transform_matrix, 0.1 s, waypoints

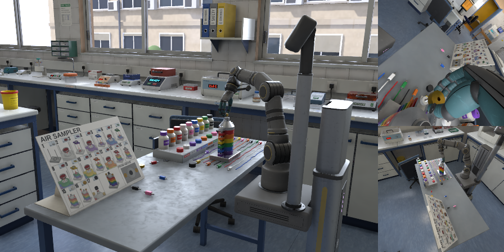R 377 -138 245, 0 -1 -100, 18 98 -1, 21, tips 12 23 104, 18 55 105, 3 57 105. Base. Camera -365 1462 606, 50 -83 -24, -86 -52 1
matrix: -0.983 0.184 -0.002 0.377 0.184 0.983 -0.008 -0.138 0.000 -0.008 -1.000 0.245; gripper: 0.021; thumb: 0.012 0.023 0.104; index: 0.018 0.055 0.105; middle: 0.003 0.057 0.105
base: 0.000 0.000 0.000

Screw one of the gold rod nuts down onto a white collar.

matrix: -0.984 0.177 0.003 0.408 0.177 0.984 -0.003 -0.122 -0.003 -0.002 -1.000 0.223; gripper: 0.007; thumb: 0.014 0.041 0.099; index: 0.017 0.043 0.101; middle: 0.004 0.051 0.103
